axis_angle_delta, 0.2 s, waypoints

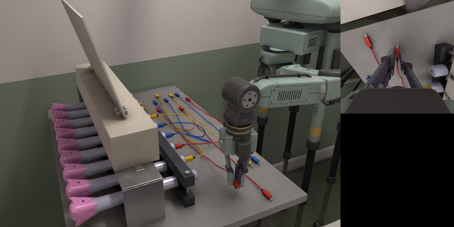R 728 292 58, 0 0 -100, 91 -41 0, 12. Base. Camera 1235 771 600, -48 -75 -45, -83 56 -4

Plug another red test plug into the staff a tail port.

position: -0.1 -0.4 1.4; rotation: 0.00 0.00 -1.00 9.0; gripper: 0.0
